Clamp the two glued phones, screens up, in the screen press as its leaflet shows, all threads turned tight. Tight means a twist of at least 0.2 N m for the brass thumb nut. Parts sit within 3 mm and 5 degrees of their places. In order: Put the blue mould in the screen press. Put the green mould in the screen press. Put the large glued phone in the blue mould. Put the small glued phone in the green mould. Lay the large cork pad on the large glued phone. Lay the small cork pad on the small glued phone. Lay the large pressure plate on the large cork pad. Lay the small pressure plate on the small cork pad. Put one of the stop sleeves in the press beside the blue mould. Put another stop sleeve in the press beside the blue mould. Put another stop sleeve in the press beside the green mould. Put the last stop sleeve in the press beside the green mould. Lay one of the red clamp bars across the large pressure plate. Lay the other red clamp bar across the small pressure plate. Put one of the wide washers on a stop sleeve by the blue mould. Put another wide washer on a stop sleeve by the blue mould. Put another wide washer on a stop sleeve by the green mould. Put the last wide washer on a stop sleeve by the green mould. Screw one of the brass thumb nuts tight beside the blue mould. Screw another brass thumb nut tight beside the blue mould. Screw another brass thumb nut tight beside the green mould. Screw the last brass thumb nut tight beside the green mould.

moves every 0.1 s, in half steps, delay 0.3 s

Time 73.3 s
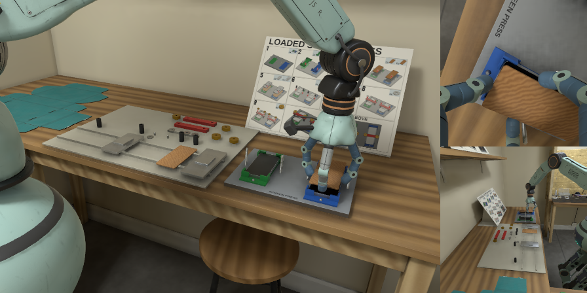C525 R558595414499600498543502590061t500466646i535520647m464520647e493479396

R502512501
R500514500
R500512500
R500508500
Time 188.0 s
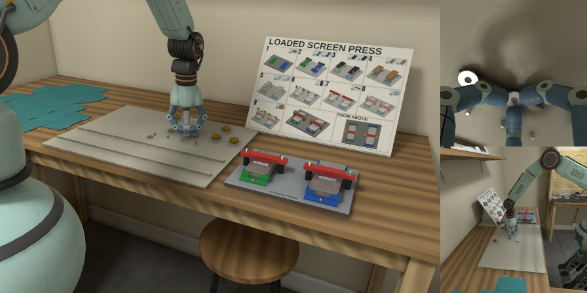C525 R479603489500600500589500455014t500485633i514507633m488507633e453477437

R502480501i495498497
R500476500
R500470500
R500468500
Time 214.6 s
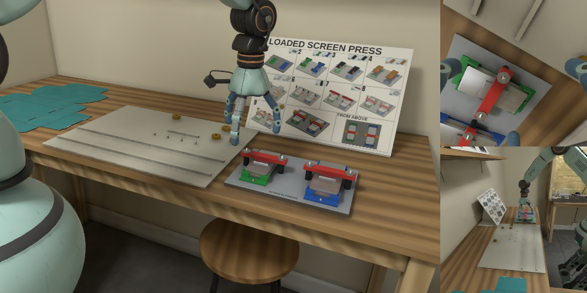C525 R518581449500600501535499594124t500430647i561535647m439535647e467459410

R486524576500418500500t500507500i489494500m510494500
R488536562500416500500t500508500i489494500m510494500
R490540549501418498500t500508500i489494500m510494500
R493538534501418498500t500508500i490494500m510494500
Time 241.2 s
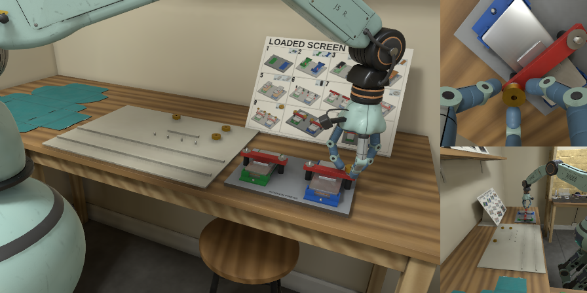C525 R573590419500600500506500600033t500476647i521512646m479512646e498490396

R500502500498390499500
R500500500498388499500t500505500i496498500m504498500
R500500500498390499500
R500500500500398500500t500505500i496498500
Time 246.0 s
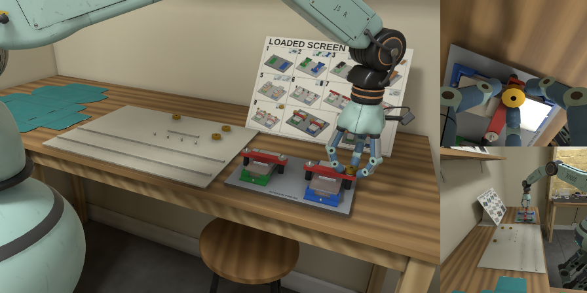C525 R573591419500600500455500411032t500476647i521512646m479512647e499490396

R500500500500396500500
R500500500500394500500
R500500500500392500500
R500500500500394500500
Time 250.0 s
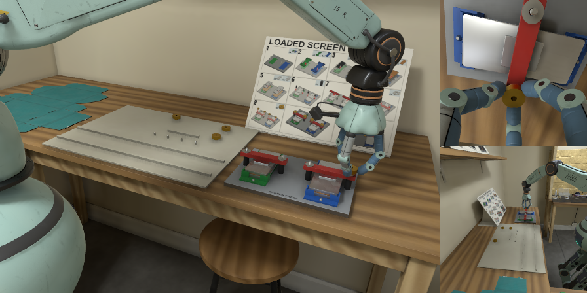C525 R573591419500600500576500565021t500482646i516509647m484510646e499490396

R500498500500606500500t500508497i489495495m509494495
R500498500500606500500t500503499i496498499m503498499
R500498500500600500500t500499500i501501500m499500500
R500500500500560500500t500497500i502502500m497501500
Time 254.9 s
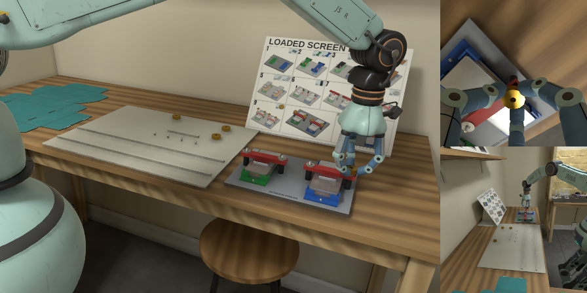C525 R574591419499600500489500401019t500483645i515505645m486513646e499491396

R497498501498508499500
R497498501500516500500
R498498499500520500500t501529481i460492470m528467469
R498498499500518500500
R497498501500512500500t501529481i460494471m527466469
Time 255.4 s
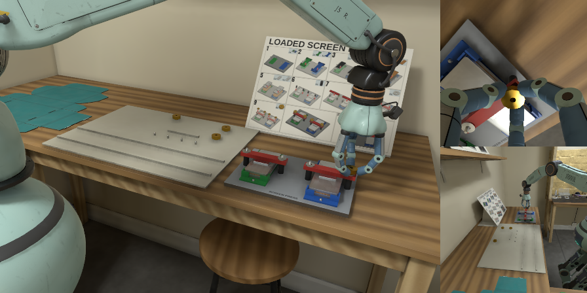C525 R574591419500600500486500401019t500483645i515505645m486513646e499491396

Rt501529481i460495471m527465468
Rt501529481m527464468
Rt501529481i460496471
Rt501523487i466494478m525470475
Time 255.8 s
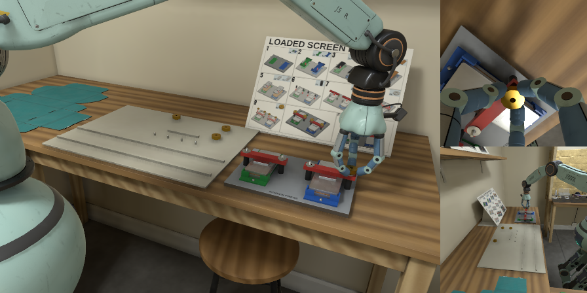C525 R574591419500600500476500403019t500483645i515504645m486513646e499491396

Rt500508496i489497495m508489495
Rt500499500i501500500m499500500
Rt500497500i502502500m497501500
Rt500496500i502504500m496501500
hold
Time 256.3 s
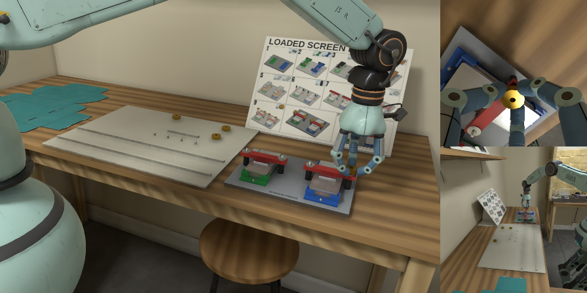C525 R574591419500600500475500403020t500482646i516503645m486514646e499491396

Rt500499500
hold
R500496500i500501499m499501500
R499474502500494500500
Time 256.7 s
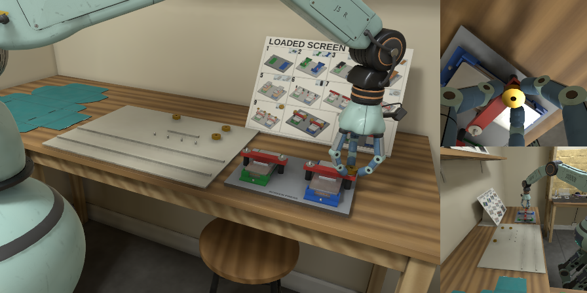C525 R573591419500600500475500403028t500478646i519507646m483515646e499491396

R495452504500484500500
R479452517500464500500t500499500i502501501m499499500
R461464531500444500500t500498500i502503501m498498500
R444482549500436500500i502504501m497497500
R429494563500434500500t500498501i501504501
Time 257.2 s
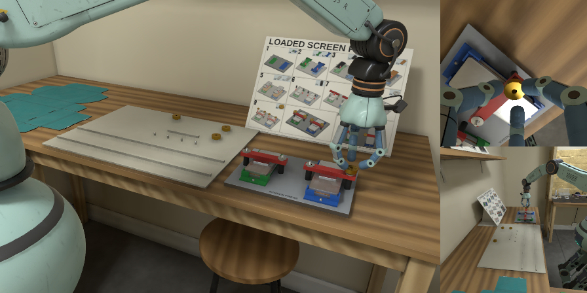C525 R573585420500600500480500402029t500478646i519508645m482516646e497488396

R423500568500436500500
R422498567500436500500
R422500567499436502500
R420500569499434502500
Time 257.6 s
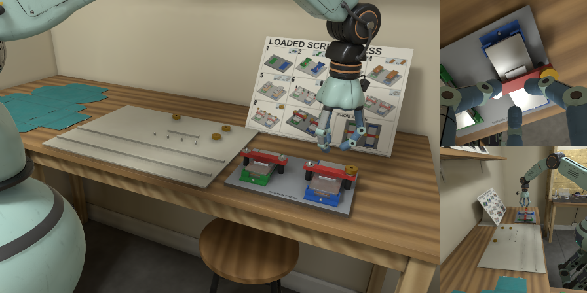C525 R562581430500600500525500403032t500476646i521511646m479513646e490478401

R420500569500436500500
R420500569500436500500
R422500567499436502500
R422500567501434503500
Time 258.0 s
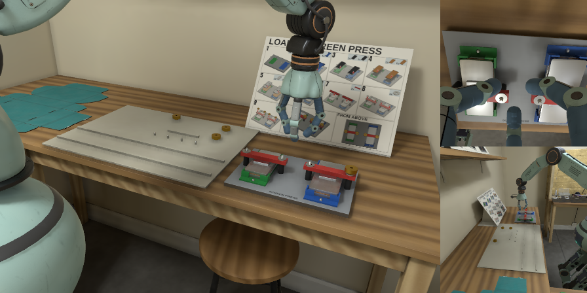C525 R545581444500600500567500426033t500475647i521512646m479513646e481471408

R420502569502434501500
R420506569500436500500
R424514567500436500500
R425526565500434500500
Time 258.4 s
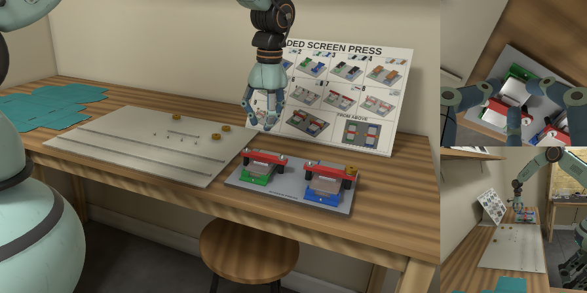C525 R528581459500600499594500467033t500475647i521512646m479513646e472468415

R432536560501436503500
R439540553501434503500
R454538538500434500500
R469530527501440498500
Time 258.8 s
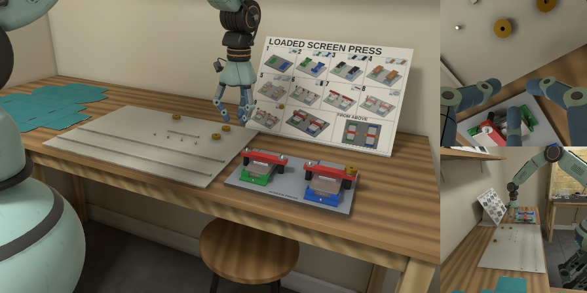C525 R511584474501600500599499515033t500475647i521512646m479513646e465468423

R483516515502462501500
R495504504
hold
hold
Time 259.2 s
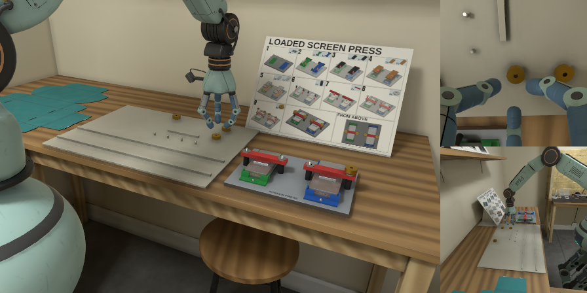C525 R501592483500600499580500560033t500475647i521512646m479513646e461473430

R502520501
R502540501
R500544500
R500534500
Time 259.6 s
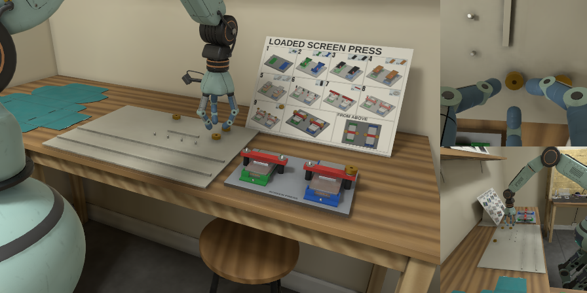C525 R500592484500600500577500564033t500475647i521512646m479513646e461474430

R500518500
R500506500
hold
Rt500505500i496498500m503497500
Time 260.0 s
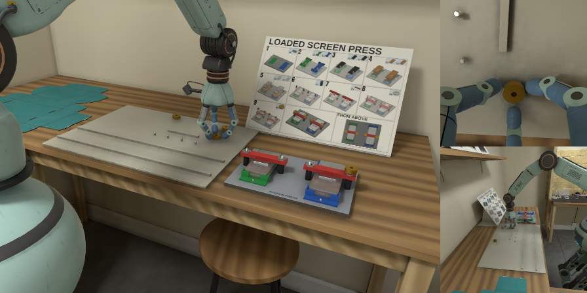C525 R500600484500600500577500564033t500475647i521512646m479513646e463479432

hold
Rt500506500i496498500m503498500
Rt500506500i496498500m504498500
Rt500501499i496497500m504498500
Rt500502499i499499499m501500500
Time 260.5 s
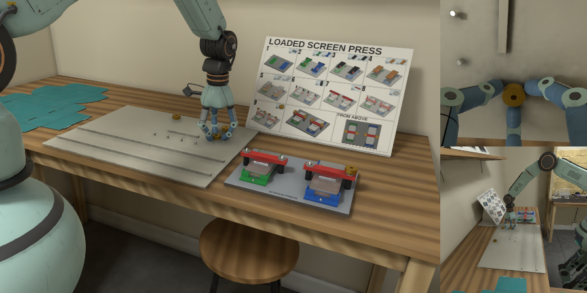C525 R500601484500600500577500564028t500479647i519511646m481511646e463479433

R500502500t500505497i494496497m505497497
Rt500511496i489494494m510494495
R500498500t500512495i486492493m513492493
R500484500
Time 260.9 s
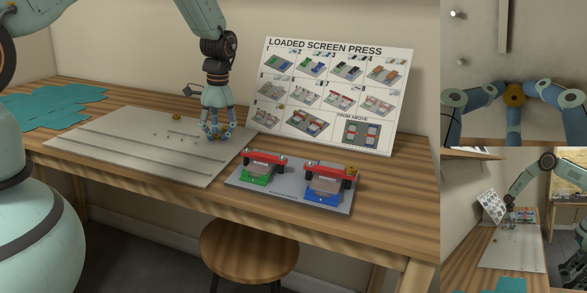C525 R500601484500600500577500564024t500480647i517510647m482510647e463479433

R500468500i488491493
R500454500
R500452500m513493493
R500470500
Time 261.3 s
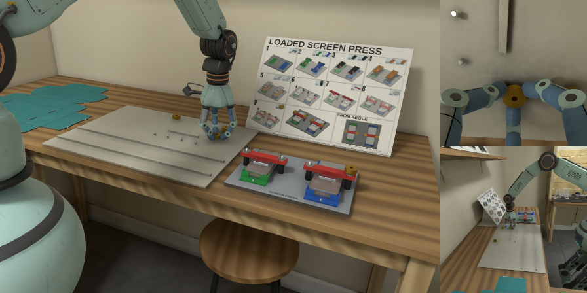C525 R500600484500600500577500564021t500483646i516510646m483509646e463479432

R500488500
hold
hold
R516488484498468499500
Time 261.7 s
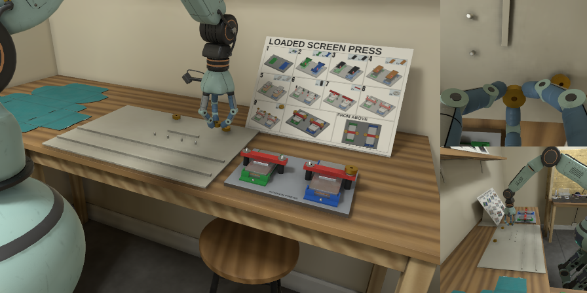C525 R500591484500600500577500564021t500483646i516510646m483509646e461473430

R533474467498434499500
R548464453500422500500
R553466444500422500500
R559472439500422500500
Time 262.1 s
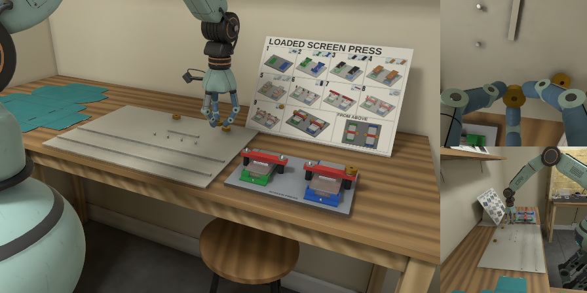C525 R503590482500600499566500575021t500483646i516510646m483509646e462473429

R563480437498422499500
R567488435498420499500
R565496435500422500500m513494494
R564500432500422500500
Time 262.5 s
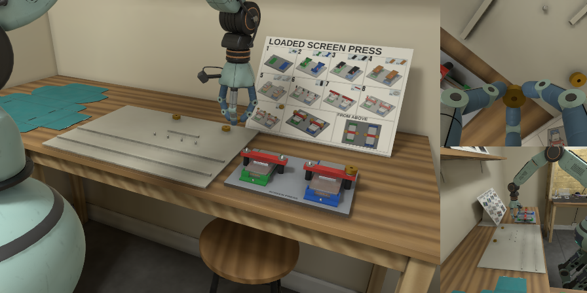C525 R514583469500600500513500599021t500483646i516510646m483509646e466467421

R564500432498424499500
R567500432499422497500
R565500435499422497500
R566500434498420499500
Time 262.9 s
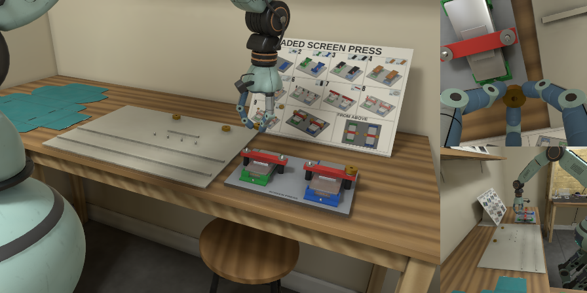C525 R528582455500600500457500590021t500483646i516510646m483510646e472467414

R565500435498420499500
R560500442498422499500
R551500448498424499500
R539506459500432500500
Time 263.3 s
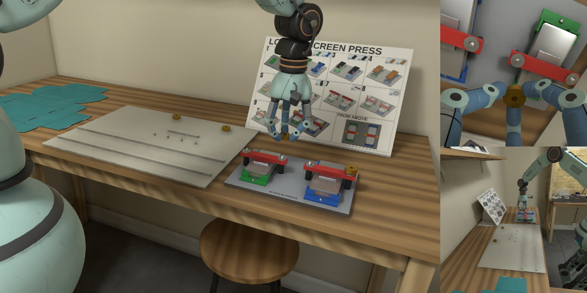C525 R542582440500600500414500551021t500483646i516510646m483510646e479468407

R528508471501444498500
R517506483499466497500
hold
hold
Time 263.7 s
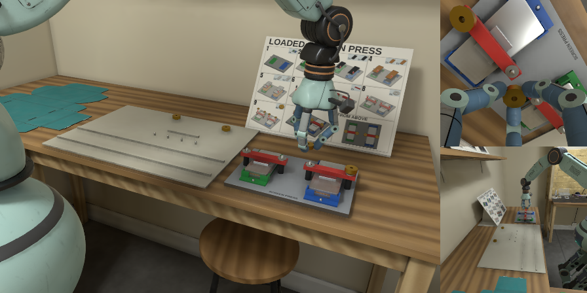C525 R552583430499600500400499501021t500483646i516510646m483510646e485472402

hold
R499504502
R497508501
R498516499
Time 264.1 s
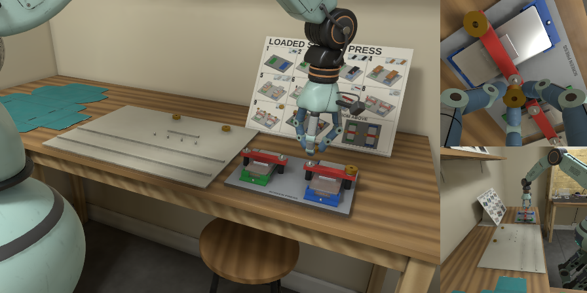C525 R554583428500600500400501491021t500483646i516510646m483510646e487473401

R500522500
R500526500
R500526500500508500500
R498516499502546501500
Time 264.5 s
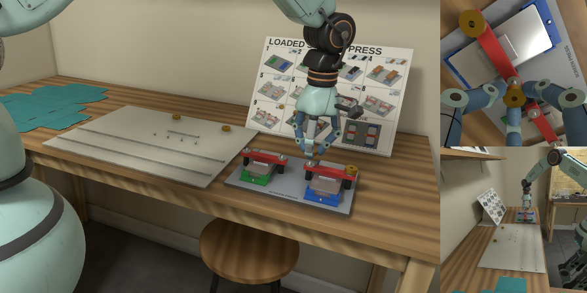C525 R553586428501600500400501491021t500483646i516510646m483510646e487473401

R498504499502586501500
R498502499500606500500
R498502499500610500500
R498502499502612501500
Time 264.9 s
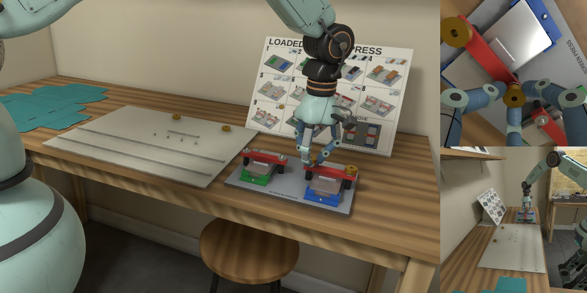C525 R553590428500600501401500515021t500482646i516509646m484510646e488476402

R497502501502612501500
R497502501501610503500
R497502501501610503500
R497502501500610500500
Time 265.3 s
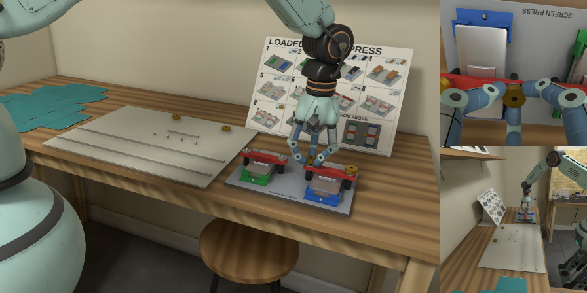C525 R553590428501600500444500583021t500482646i516509646m484510646e488476402

R497502501500610500500
R497502501502610501500m512492493
R497502501502612501500
R496502502500610500500
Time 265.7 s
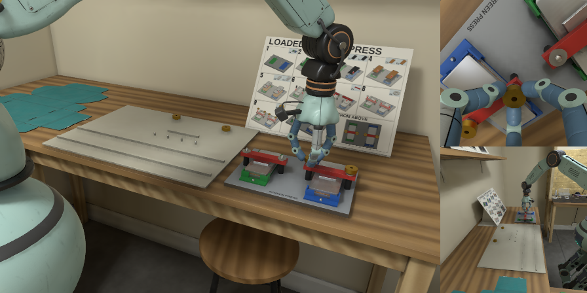C525 R553590428501600500522500598021t500482646i516509646m483510646e488476402

R498502503500612500500
R499502502502610501500
R499502502502610501500
R499502502502608501500
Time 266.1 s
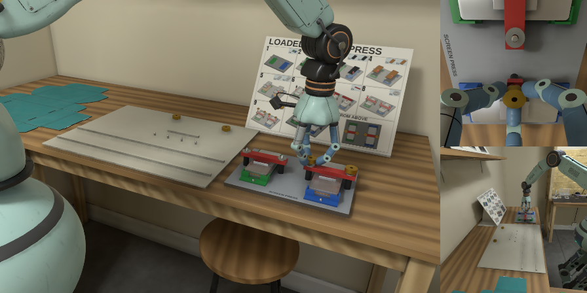C525 R553590428501600499587500549021t500483646i516510646m483510646e488476402

R499502502500610500500
R499500502500612500500
R501500503502612501500
R501502503502612501500
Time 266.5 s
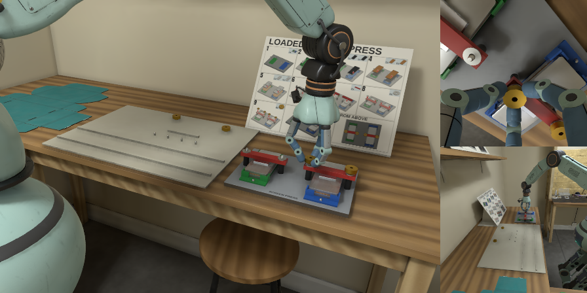C525 R553590428500600500595500470021t500483646i516510646m483510645e488476402

R499502502500612500500
R500502500500610500500
R500502500500610500500
R500500500500610500500
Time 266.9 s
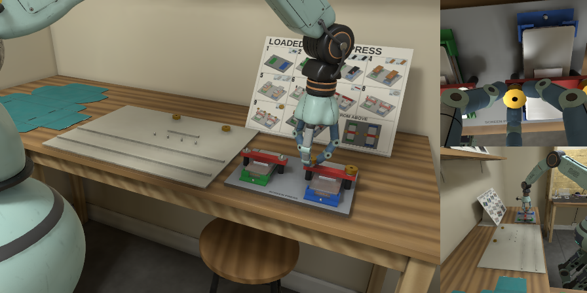C525 R553590429500600500542500409021t500483646i516510646m483510645e488476402

R500502500500612500500t500507497i490494496m508493496
R500502500502610501500t500503499i496498499m503498499
R500502500502604501500t500499500i501501500m499501500
R500502500500564500500t500497500i502502500m497502500
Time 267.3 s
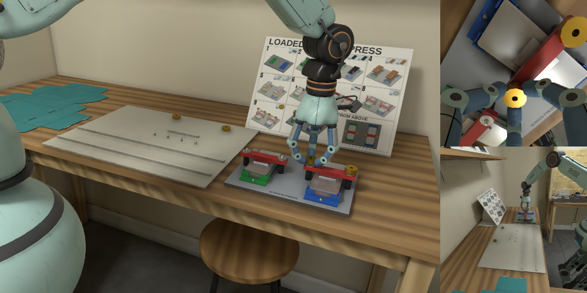C525 R553590429500600500462500408021t500483646i517510646m484510645e488476402

Rt500497500i503502500m497502500
R500500500500504500500m497501500
Rm500499500
R501500498500496500500t500497500m500499501
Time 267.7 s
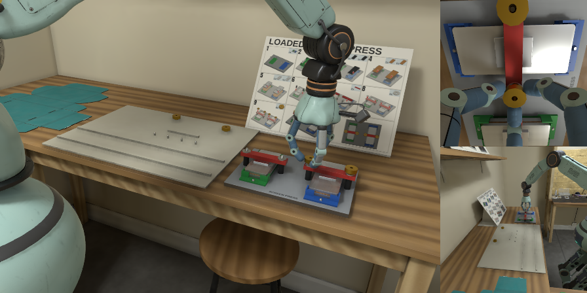C525 R553590429500600500416500446026t500480647i519511646m482512645e488476402

R501500498500484500500m499500501
R501498498500466500500
R498498499500434500500
R498500499498408499500t500499500m499500500
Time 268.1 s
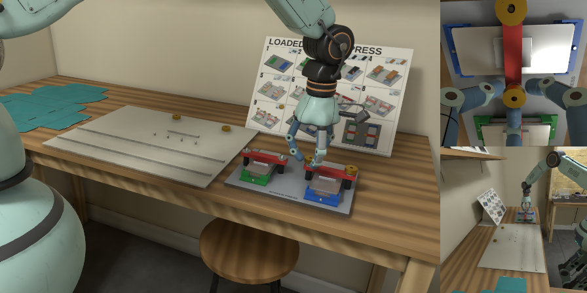C525 R553590428500600500417500444030t500478647i521512646m481512646e489476402

R500500500498394499500
R502500501500392500500
R500500500500394500500
R500500500500394500500
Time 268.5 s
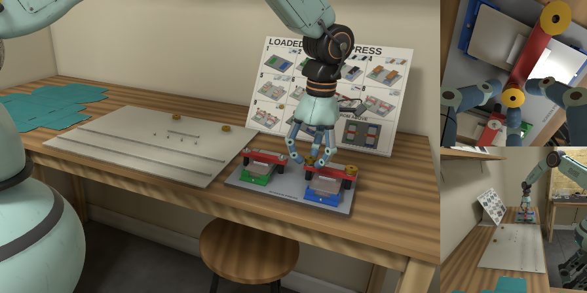C525 R553590428500600500458500409032t500476647i521512646m480512646e488476402

R500500500500390500500
R500500500500390500500
R500500500498392499500
R500500500498394499500
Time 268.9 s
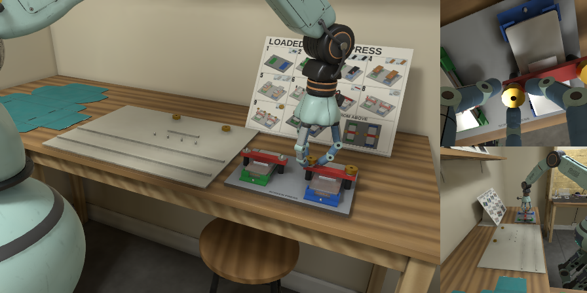C525 R553590428500600500536500407032t500475647i521512646m479512646e488476402

R500500500500392500500
R500500500500392500500
R500500500500392500500
R500500500500392500500
